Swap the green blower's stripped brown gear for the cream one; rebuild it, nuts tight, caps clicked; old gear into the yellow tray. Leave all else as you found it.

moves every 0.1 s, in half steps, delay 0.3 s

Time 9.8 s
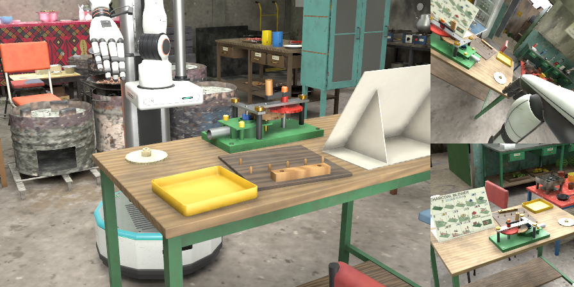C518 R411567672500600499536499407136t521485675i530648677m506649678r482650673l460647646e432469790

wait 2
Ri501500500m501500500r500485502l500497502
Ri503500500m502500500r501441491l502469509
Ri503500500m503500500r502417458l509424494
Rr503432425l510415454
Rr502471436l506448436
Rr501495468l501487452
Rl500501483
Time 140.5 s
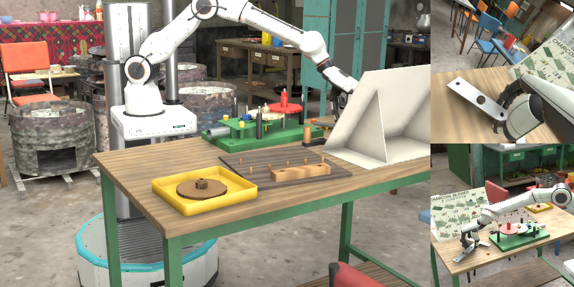C518 R617612676500600500586500449037t522537677i534596678m509596678r486558593l470555585e490513709

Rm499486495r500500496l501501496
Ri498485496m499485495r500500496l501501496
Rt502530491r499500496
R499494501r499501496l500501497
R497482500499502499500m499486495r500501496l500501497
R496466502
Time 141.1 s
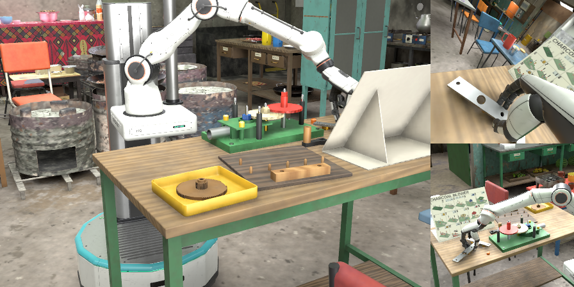C518 R617612676500600500586500449034t522540676i533595678m509595678r486557588l470556579e490513709

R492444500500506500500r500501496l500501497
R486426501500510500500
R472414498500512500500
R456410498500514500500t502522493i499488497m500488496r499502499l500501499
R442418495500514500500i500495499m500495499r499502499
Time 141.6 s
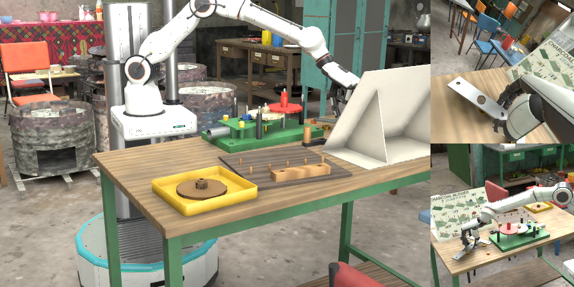C518 R617607676501600500585499447034t521540676i533595678m509595678r486558582l470558574e488511710

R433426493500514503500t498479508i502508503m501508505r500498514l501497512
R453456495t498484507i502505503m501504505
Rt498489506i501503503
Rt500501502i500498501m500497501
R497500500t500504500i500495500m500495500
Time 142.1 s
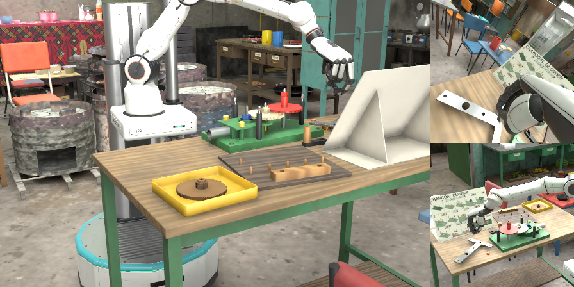C518 R605584675502600500578498437000t523564671i532582675m508581674r486559583l469558575e475499713

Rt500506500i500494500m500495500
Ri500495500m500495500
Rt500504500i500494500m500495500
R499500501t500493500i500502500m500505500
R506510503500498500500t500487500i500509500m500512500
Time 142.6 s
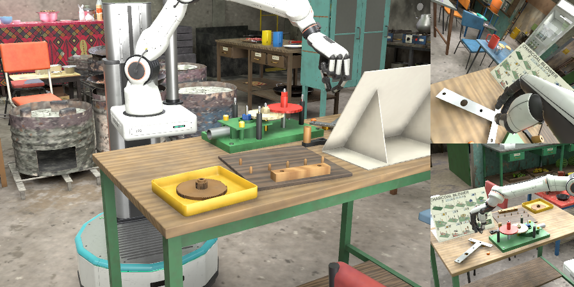C518 R603583675501600500577500436004t521555677i534582678m509580678r486557594l470556585e474499713

R512520505500494500500t500482500i500516500m500517500
R514524505500494500500t500482500i500517500m500517500
R513520504500494500500t500482500i500517500m500517500
R512522505500494500500
R512524505500494497500
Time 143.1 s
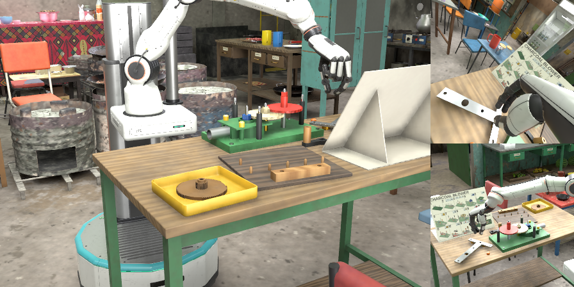C518 R604585675500600500578500438021t521546677i534588678m509588678r486557594l470556585e476500712

R513522507500494497500
R513522504500494500500
R513522504500494500500
R514522505501494499500
R513522507501494499500
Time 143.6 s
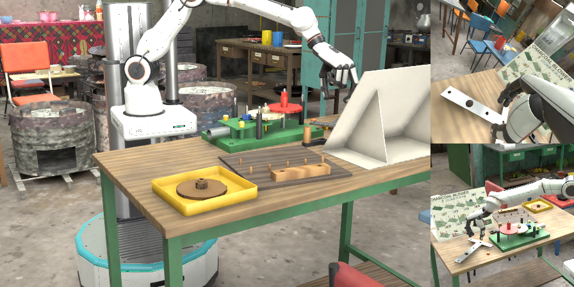C518 R609592677500600500582500443056t521528677i534605678m509605678r486557594l470556585e480503712

R512522505500496500500
R513522504499496499500
R510518504500494497500
R503508503
hold
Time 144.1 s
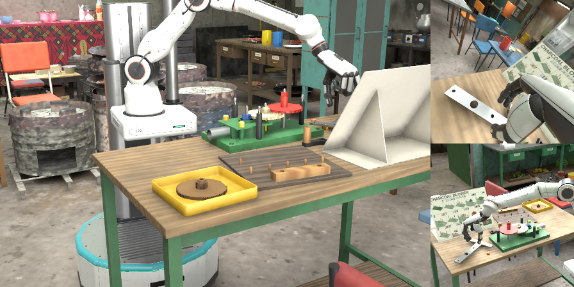C518 R613599678499600500585501447056t521528677i534605678m509605678r486557594l470556585e484507711

hold
hold
R500510500
R500526500t500505500i500496500m500497500
R500538500t500507500i500494500m500495500
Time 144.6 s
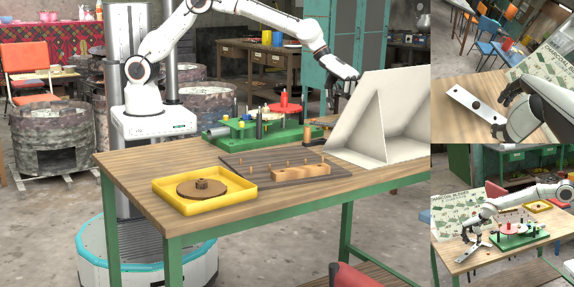C518 R614602678500600500586500449056t521528677i534605678m509605678r486557594l470556585e486508710

R499540501500502500500i500494500m500495500
R499534501t500505500i500494500m500495500
R499524501t500504500i500494500m500495500
R497510500t500504500i500494500m500495500
Rt500499500i500494500m500495500
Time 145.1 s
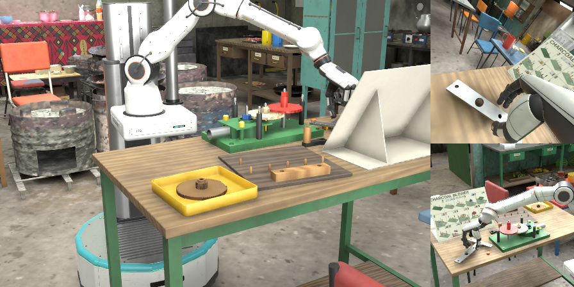C518 R615610678500600500586501448043t521534677i534599678m509600678r486557594l470556585e488510710

Ri500499500m500495500
Rt500502499i500497499m500499500
Rt501517497i499492498m499495498r500500498l500500498
Rt503531491i498485495m499489495r500500496l501500496
Rt504541487i497480494m499483493r500500496
Rr500500496l501501496
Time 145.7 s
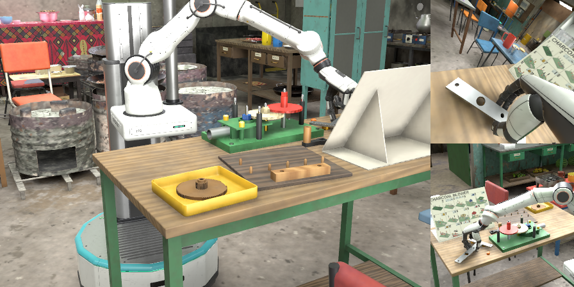C518 R615613678500600500586500448038t521534677i534593678m509593678r486557594l470556585e489511710

Rt504539487i497480494r500500496l501501496
R497484500r500500496
R497466500500502500500r500501496l500501497
R496442499500506500500i497479493r500501496l500501497
R493424496500510500500
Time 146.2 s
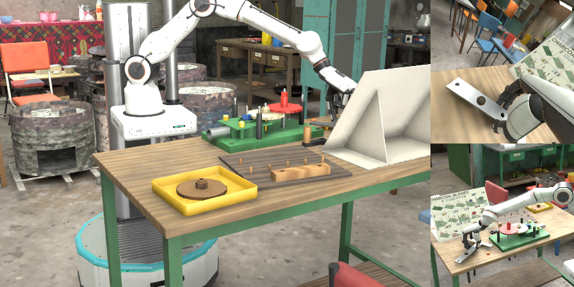C518 R615613678500600500586500448033t521538677i534592678m509593677r486557588l470557579e489511710

R484408494500512500500r499501496l500501497
R477402490500514500500
R464404483499514501500
R451408477499514501500r500502499l500501499
R439418471499514501500
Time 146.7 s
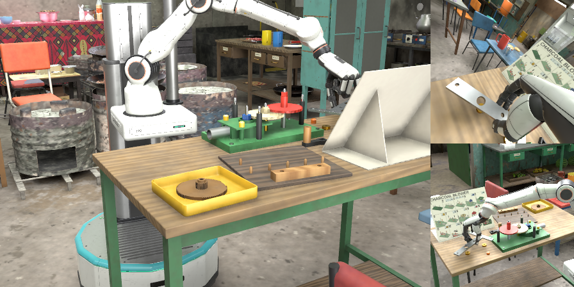C518 R613598677500600501582500443033t521538677i534592678m509593677r486558582l470558574e484507711

R429428465500516503500
R421444462500514503500r499502499
R415454460500514503500
R409466457500516503500
R408474456500516503500
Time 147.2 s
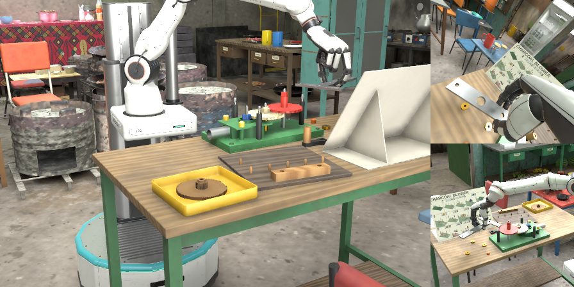C518 R600576671500600500573500432033t521538677i534592678m509593677r486560580l469560572e471497712

R408486456500514503500
R409492454500514503500
R409500454500514503500
R406504454500514503500
R406512454500514503500
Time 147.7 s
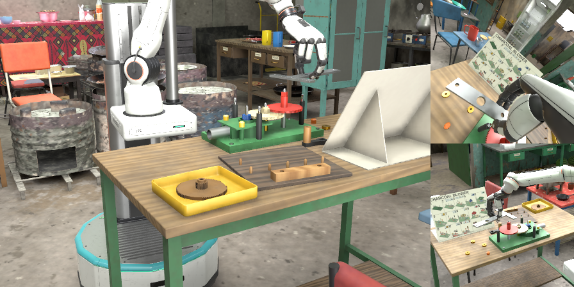C518 R576568659501600501563500422033t521538677i534592678m509593677r485561579l469560572e453489714

R412516457500514503500
R422522464500514503500
R441524473499510501500
R464528483499506501500
R483528492
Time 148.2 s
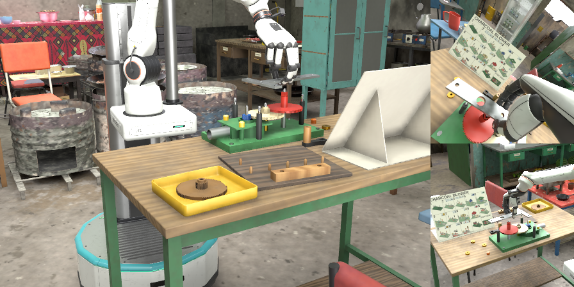C518 R552571647500600502552501415033t521538677i534592678m509593677r485561579l469560572e439485717

R494518500
R497504500
hold
hold
hold
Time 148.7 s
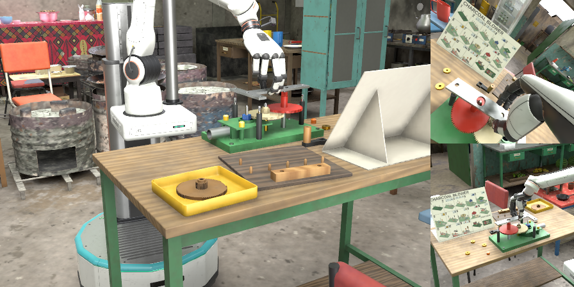C518 R543578643500600502548501412033t521538677i534592678m509593677r485561579l469560572e436484717

R497498500499502501500
R496500502
R496504502500502500500
R497506500
R497508500
R497508500
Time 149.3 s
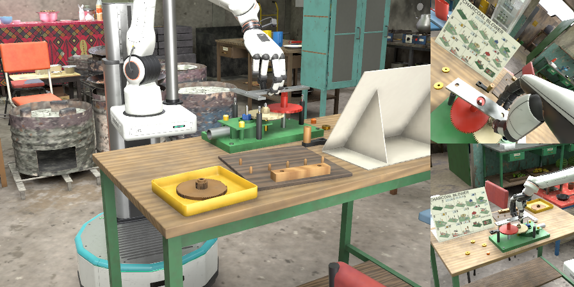C518 R543578643499600501547501412033t521538677i534592678m509593677r485561579l469560572e436484717

R497508500
R499508501
R499508501
R497508500
R497508500
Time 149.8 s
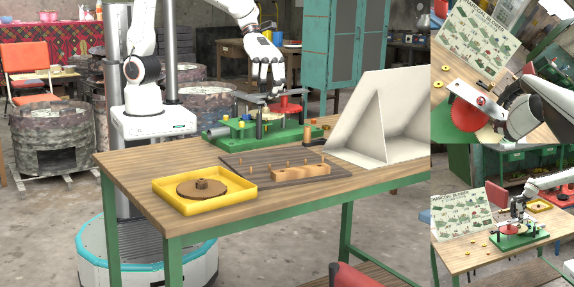C518 R543581643499600501546501411033t521538677i534592678m509593677r485561579l469560572e437485717

R497508500
R499508501
R497508500
R497506500
R497506500
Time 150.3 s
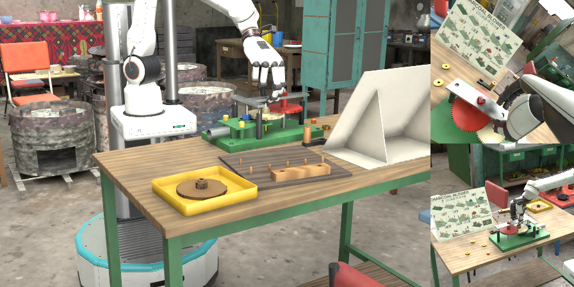C518 R543584643499600501546501411033t521538677i534592678m509593677r485561579l469560572e438485716

R497508500
R499508501
R499508501
R497508500
R497508500
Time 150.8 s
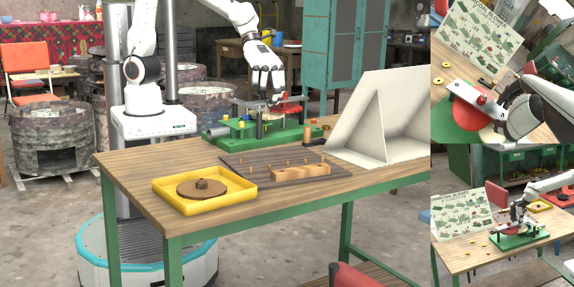C518 R543587643499600501546501411033t521538677i534592678m509593677r485561579l469560572e439485716

hold
hold
Rt504528492i498485496m499488496
Rt501508498i499496499m500496499
Rt500499500i500501500m500501500
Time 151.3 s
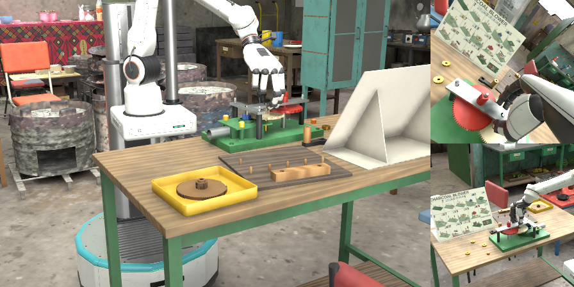C518 R543590643500600501546501411034t521538677i534592678m509593678r485561579l469560572e440485715

R497498500t500499500i500501500m500501500
R497496500t500499500i500502500m500502500
R497492500t500498500i500502500m500502500
R497478500t500495500i500507500m500506500r500499502l500499502
R497466500t501491500i500510500m500510500r500498506l501497504
R497462500t501494500m500508500r500498504l501497508
R499468501m500504500r500498509l501499505
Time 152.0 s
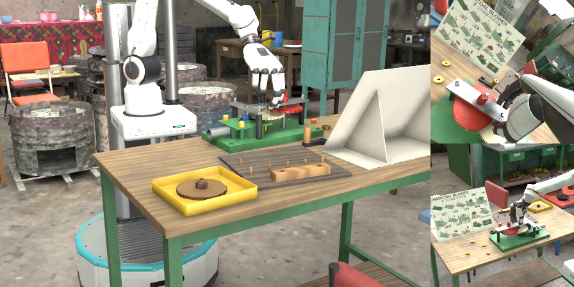C518 R543589643499600501546501411040t521535677i534595678m509596678r485561579l469560572e440485715

R499480501l500500503
Rr500499506l501500502
Rr500500503l500500502
R499498499r500500503l501500502
Rl500500502
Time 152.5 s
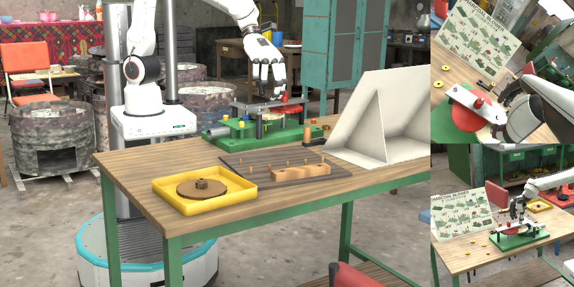C518 R543581643500600501546501411057t521527677i534605678m509605678r486557590l469557580e437484717

R497498500t500496501i499506501m499494497
Rt499483502i495521502m498476482l501499501
Rt500470501i492529501m499459454l501499501
Rt500466498i492533497m501467442l501499501
Rt500475496i492522495m502485452
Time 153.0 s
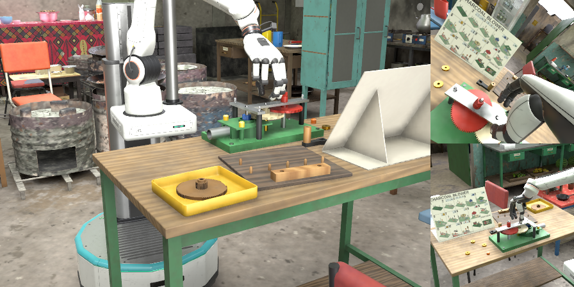C518 R543582643499600501546501411058t521526677i534607679m509604677r486557594l469556583e437485717

Rt500487497i495511497m501496480
Rm500499492l500500501
Rm500500496
R500496503t500507502i500498501m500501496
R513488509t500512502i500493502
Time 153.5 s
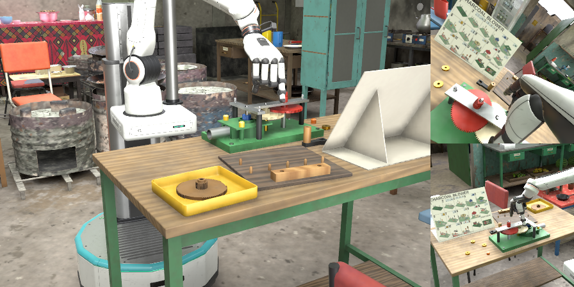C518 R543581643499600501546501411096t521486676i522645677m509561610r486557594l470555584e437485717

R529482516500498500500t500511501i500489502
R549490526500496500500t500511499i500489500
R567504537500496500500t500509499i500494498
R578514545500496500500t500511500i500497498
R583520546499496499500t500513500i500495499
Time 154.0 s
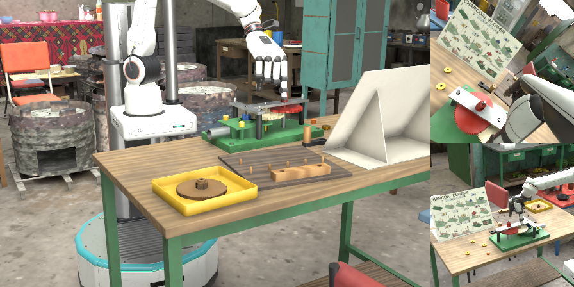C518 R546579645499600501547501412082t521495677i522637680m509562605r486557594l469555585e439485716

R583526546499496499500t500513500i500489500
R583528546500496497500t500511500i500488500
R583530546500496497500t501509496i500488500
R581532545500496497500t500509489i500488492
R583534546500494497500t501509483i500488486
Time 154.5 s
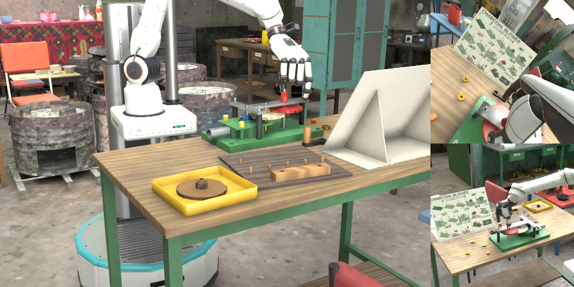C518 R568584656498600500550501413058t521514676i522625678m509562605r486557594l469555585e454489714

R583534546t500505488i502489480
R581536545500496497500t501504490i502490487
R581538545500496497500t501507494i501497493
R578538545500496497500t501506496i500497499
R580538546500494497500t500503499
